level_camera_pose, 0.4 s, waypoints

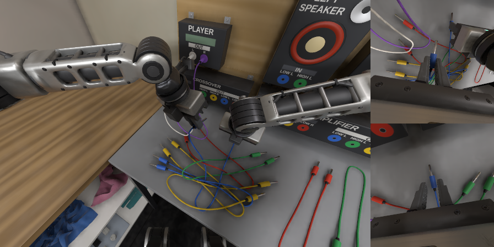R 180 401 295, 25 88 40, 85 0 -52, 23. L 31 307 269, 41 91 9, 72 -26 -64, 12. Base. Head 0 49. Camera 1243, 0 75 66, 100 0 0
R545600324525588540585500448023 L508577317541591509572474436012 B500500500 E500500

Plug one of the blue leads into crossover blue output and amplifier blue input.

R546607325524588540586500449023 L508577317541591509572474436000
